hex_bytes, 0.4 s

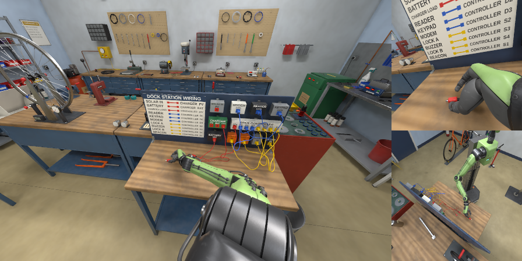R -163 654 598, -73 66 20, 20 -7 98, 17, tips 15 25 124, 15 69 126, 6 44 74, -10 40 66. Base. Head -60 36. Camera 702, 0 58 81, 100 0 0

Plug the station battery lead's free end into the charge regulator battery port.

7A088896C7E480E7E2D2A800800800800800800800800800800800800800800800800800
